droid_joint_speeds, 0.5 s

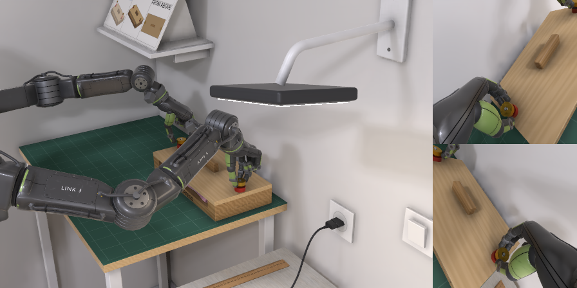R joints 69 27 -43 61 59 -74 -7, 673 -208 93, 0 1 -100, 89 45 1, 22, tips 15 28 124, 24 64 125, 6 66 125, -10 40 65, -21 39 59. L joints 83 25 -75 62 72 -62 12, 672 126 90, -1 1 -100, -91 42 2, 30, tips 14 -25 124, 24 -70 125, 6 -70 125, -11 -43 56, -22 -42 51. Torso joints 407. Base. Camera -64 -1379 805, 46 79 -40, 86 -51 -3

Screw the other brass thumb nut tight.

[0.05, -0.30, -0.17, 0.06, -1.13, -0.66, 2.06, 0.95, 0.003, 0.026, -0.011, -0.003, -0.015, -0.005, -0.001, -0.015, -0.007, 0.000, 0.000, -0.007, 0.001, 0.000, -0.006, 0.08, -0.42, -0.15, -0.18, -0.81, -0.86, 2.06, 0.66, 0.001, 0.003, 0.000, 0.000, -0.002, 0.000, 0.000, 0.000, 0.000, 0.002, 0.004, 0.012, -0.001, 0.003, 0.010, 0.000, 0.000, 0.000, 0.000]
